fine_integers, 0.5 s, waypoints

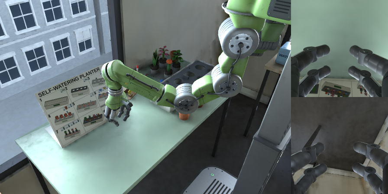R 362 -655 863, 3 -13 -99, 97 26 0, 41, tips 18 -29 146, 18 29 146, -18 29 146, -18 -29 146. L 432 440 1000, 0 1 -100, 1 100 1, 28, tips 18 22 146, 18 -22 146, -18 -22 146, -18 22 147. Base. Camera -202 941 1744, 54 -58 -61, -73 -68 0
36155,-65548,86346,18478,24076,-1270,4143,1842,-2891,14642,1842,2852,14638,-1842,2852,14638,-1842,-2851,14639,43214,44040,100021,-125,-31389,-138,2831,1844,2206,14635,1842,-2225,14613,-1842,-2167,14638,-1842,2224,14695,0,0,0

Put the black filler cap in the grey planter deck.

36057,-65043,86782,18402,24029,-1353,4091,1842,-2913,14647,1842,2859,14560,-1842,2859,14560,-1842,-2858,14560,43112,44603,99807,-122,-31396,-75,2837,1844,2207,14631,1842,-2205,14599,-1842,-2177,14649,-1842,2176,14650,-3501,12417,19
